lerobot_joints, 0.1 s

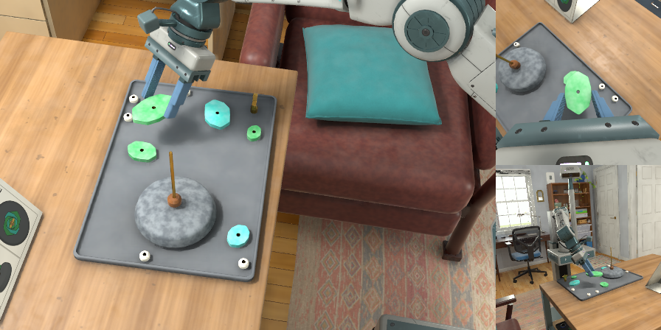R joints 26 59 9 50 23 64 96, 765 -170 965, 30 39 -87, 80 -60 1, 50. Torso joints 519. Camera 526 542 1747, 7 -61 -79, -98 -17 4
{"j1.pos": 25.6, "j2.pos": 58.9, "j3.pos": 9.0, "j4.pos": 50.5, "j5.pos": 23.2, "j6.pos": 64.1, "j7.pos": 96.3, "grip.pos": 46, "t1.pos": 519.4}

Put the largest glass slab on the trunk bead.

{"j1.pos": 24.9, "j2.pos": 51.4, "j3.pos": 11.0, "j4.pos": 58.6, "j5.pos": 22.0, "j6.pos": 62.0, "j7.pos": 99.7, "grip.pos": 37, "t1.pos": 519.5}
